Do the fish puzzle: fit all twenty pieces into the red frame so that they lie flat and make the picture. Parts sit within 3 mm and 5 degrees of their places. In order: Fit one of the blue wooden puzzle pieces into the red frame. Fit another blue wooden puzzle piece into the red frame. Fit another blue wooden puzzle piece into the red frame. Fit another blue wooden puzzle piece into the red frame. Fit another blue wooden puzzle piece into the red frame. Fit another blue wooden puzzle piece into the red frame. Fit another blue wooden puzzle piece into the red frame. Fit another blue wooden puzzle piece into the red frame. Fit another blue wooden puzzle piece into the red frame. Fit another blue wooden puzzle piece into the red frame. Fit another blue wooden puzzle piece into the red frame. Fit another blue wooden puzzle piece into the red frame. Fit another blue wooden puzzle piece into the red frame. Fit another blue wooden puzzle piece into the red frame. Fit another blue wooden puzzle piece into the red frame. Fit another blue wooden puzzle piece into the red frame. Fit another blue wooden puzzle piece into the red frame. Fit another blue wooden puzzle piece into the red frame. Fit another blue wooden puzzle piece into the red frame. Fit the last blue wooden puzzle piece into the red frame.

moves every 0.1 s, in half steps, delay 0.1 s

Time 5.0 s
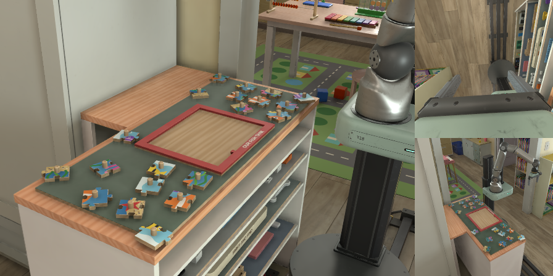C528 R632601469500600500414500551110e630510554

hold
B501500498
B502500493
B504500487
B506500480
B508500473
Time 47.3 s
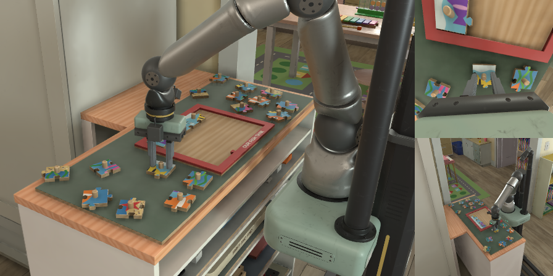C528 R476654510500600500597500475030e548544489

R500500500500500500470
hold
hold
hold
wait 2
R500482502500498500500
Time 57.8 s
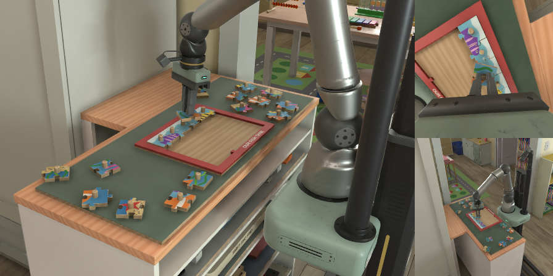C528 R490642560495600496433500574011e558536523

R478506401498432500500
R483512417500440500500
R489518443500454500500
R492520464498468500500
R495520482498482500500
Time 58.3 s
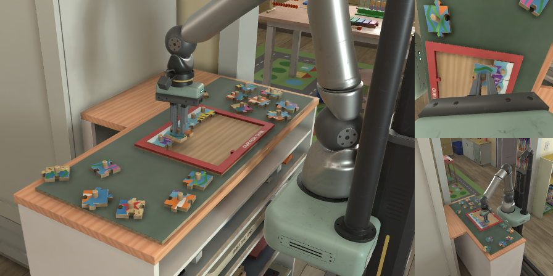C528 R485645538498600493404500527011e558536520

R500518494500492500500
R500514500
R500508500
hold
hold
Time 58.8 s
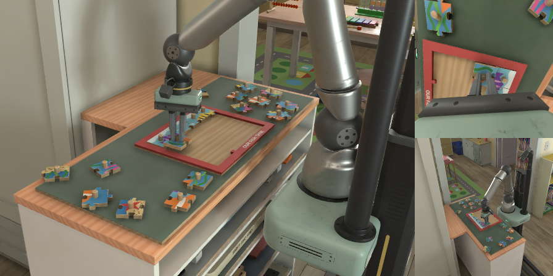C528 R485649536499600493402500521011e555537519

hold
R500502502
R500506502
R500512500
R500514500e489502491
R500512500
R500510498
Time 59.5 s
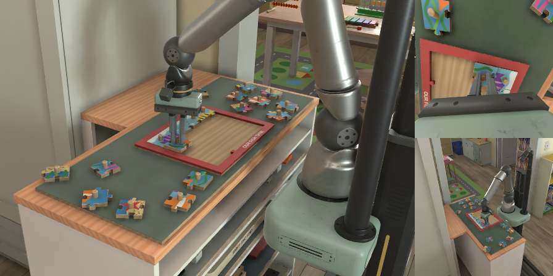C528 R485651536499600493402500521011e554537518

hold
hold
hold
R500500500500500500519
hold
hold
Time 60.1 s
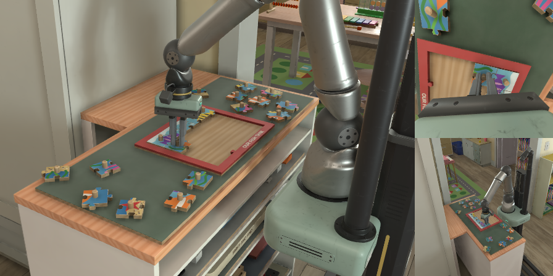C528 R485652536499600493402500521019e553537518

hold
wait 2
R500484496500504500500
R499468490500510500500
R502466470502520500500
R505472448502534498500
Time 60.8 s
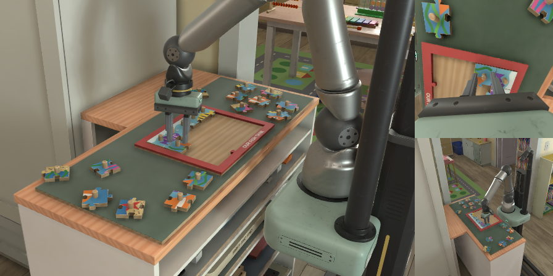C528 R485649535498600493403500525030e556536518

R507480421500550496500
R508490401500564496500
R509496387502570496500
R509498381504570498500
R509502379504570498500
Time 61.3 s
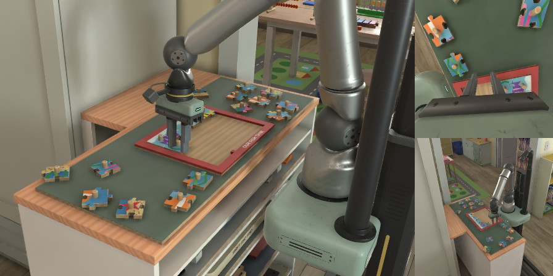C528 R487644512498600495427502568030e563535514

R509502383502570496500
R508506397502558496500
R509512415502544498500
R507518442502530500500
R504520466500518500500
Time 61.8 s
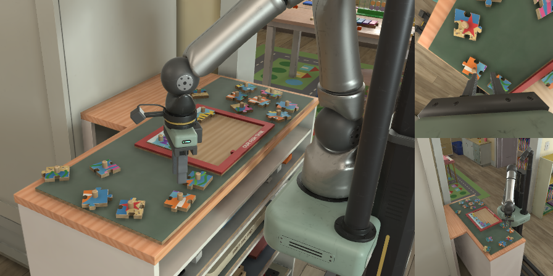C528 R489645482500600500475500597030e560536506

R501516484
R500512496
hold
hold
hold
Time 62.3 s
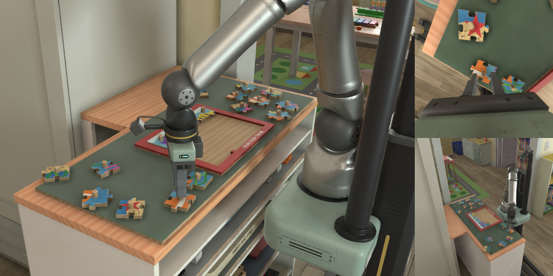C528 R489649478500600500483500599030e558537503

R500512500
R500524500
R500522500
R500512500
R500506500
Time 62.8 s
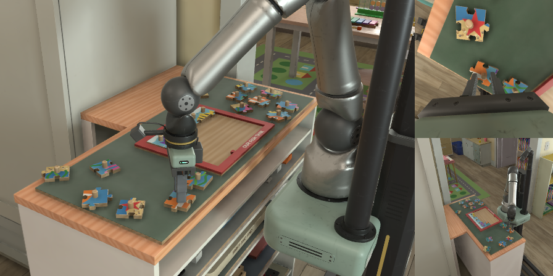C528 R489653478500600500483500599030e556538502

hold
hold
R500500500500502500470
hold
hold
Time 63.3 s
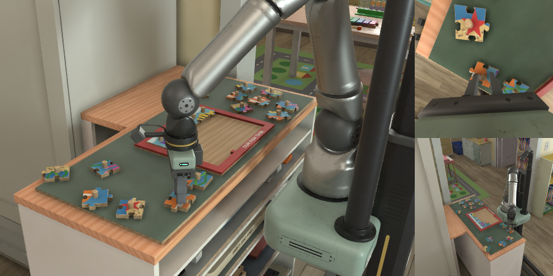C528 R489654478499600500484500599011e556538502

hold
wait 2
R498482500500498500500
R498466504500496500500
R501456522500488500500
R503456542500476498500
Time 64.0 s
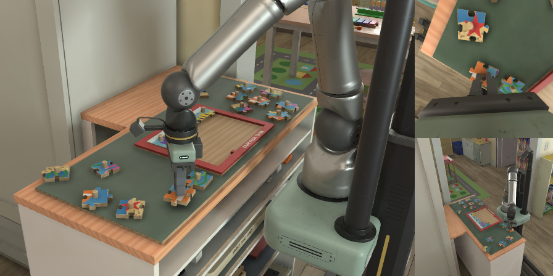C528 R489649479499600500481500598011e557537503

R502466568500460498500
R501480590500448500500
R502490608500442500500
R503496618502438500500
R503500620502436500500
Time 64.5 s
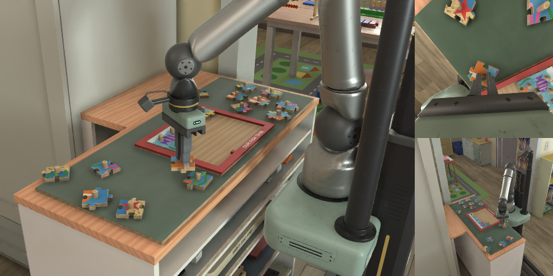C528 R490642502500600499440501580011e565534513

R503500622500436500500
R503500622500436500500
R503502618500436502500
R502506606500440502500
R503510588502446500500
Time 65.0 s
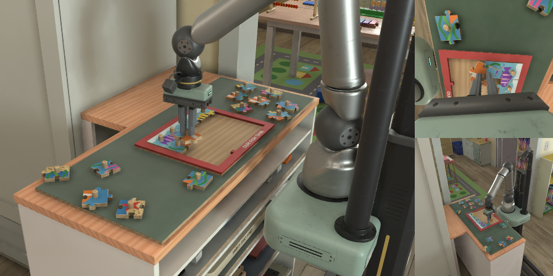C528 R491642535500600499405500532011e566534519

R502518562502458500500
R500522538502472500500e476506497
R501520518500484500500e480506493
R500516506500492500500
R500514502
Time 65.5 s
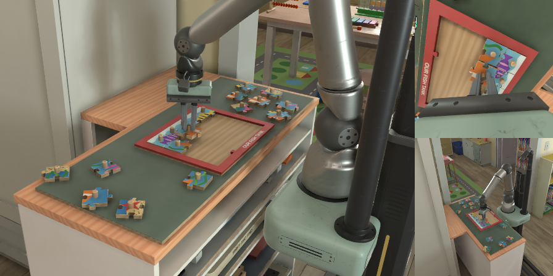C528 R492648548500600499400500503011e559536520

R500510500
hold
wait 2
R500502500
R500504500500500502500
R500510500
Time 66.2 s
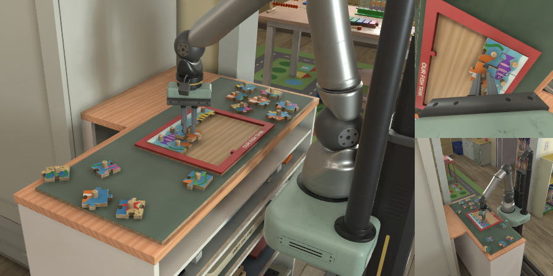C528 R492649548500600499400500503011e558536519

R500514500
R500514500
R500510500
hold
R500502500
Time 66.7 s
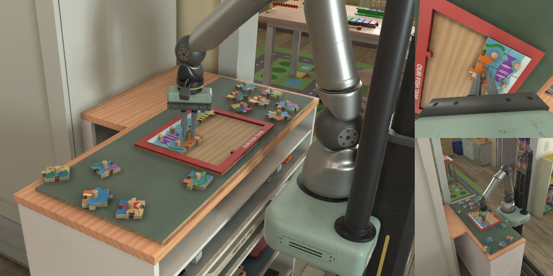C528 R492652548499600500400499502011e556536519

hold
hold
R500500500500500500519
hold
hold
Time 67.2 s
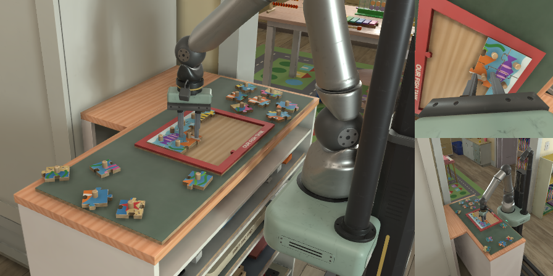C528 R492652548499600499400499503030e556536519

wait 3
R502484504500502500500
R507468510500504500500
R520464525500510500500
R533470542500516500500
R548480563500522500500
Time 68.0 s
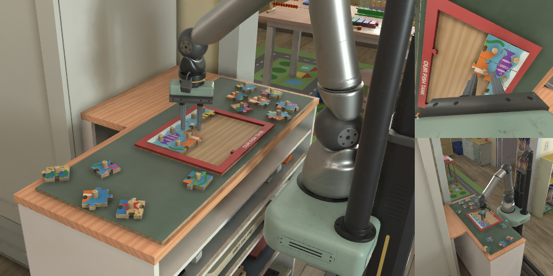C528 R494647551499600500400499507030e561535520

R561488581500528498500
R569494590500532498500
R574500594500534500500
R574502596500534500500
R574500598502532500500
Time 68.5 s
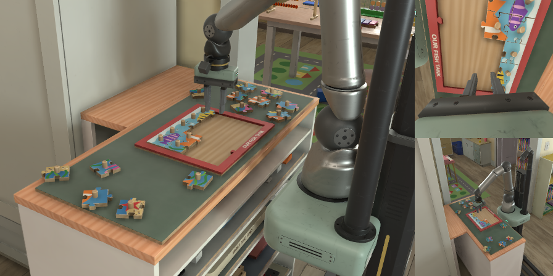C528 R511644573499600499406500533030e568534525

R574500598502532498500
R574500596502532498500
R574500596500532500500
R574502594500532500500e456514533
R563508584502526498500e452516535
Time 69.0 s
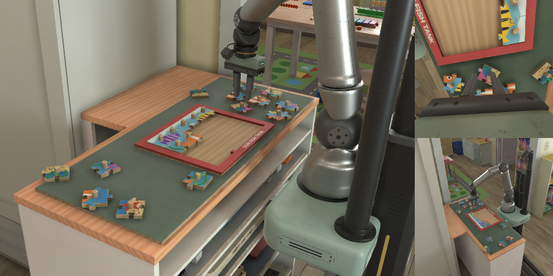C528 R532644599499600499421500561030e564535531

R550512567502520498500e460516536
R537516546500514500500e470514532
R520520527500508500500
R509516513
R502512506
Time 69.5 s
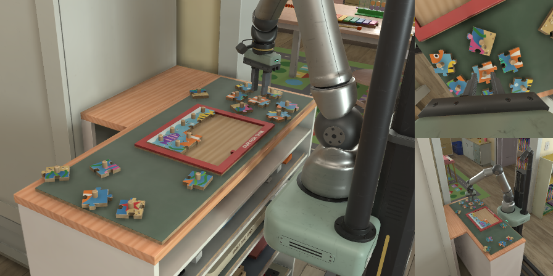C528 R545647615500600499433500574030e554540540

hold
R500502500
hold
hold
R500512500
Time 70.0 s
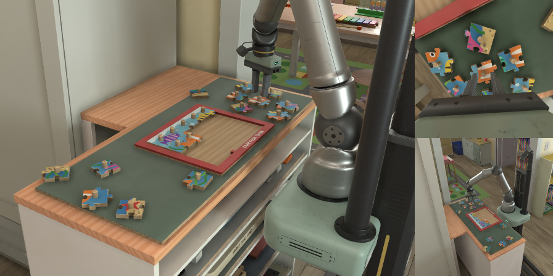C528 R545649616500600500433500574030e553540541

R500524500
R500522500
R500514500
hold
hold
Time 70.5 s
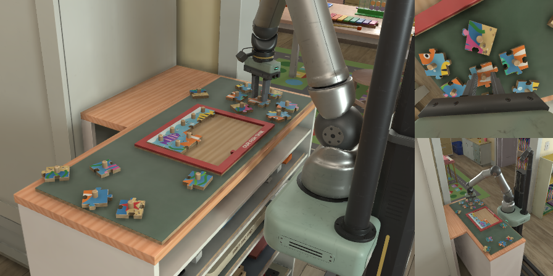C528 R545654616500600500433500574030e551542543

R500500498500500500470
hold
hold
hold
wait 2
R500482500
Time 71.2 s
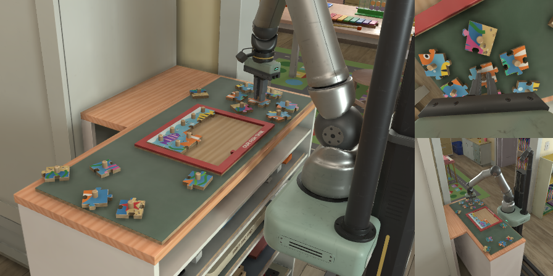C528 R545654616500600500433500574011e551542543

R498466498500504500500
R493456490502518500500
R485456481500532500500
R474464467500550500500
R465480458500566500500e510490461
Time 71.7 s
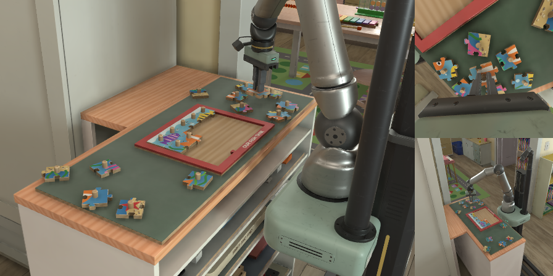C528 R542643612500600500453500588011e557538535

R459492450500576500500
R457498446500580500500
R457500444500584500500
R457500444500584500500
R455500445498584500500e504498470
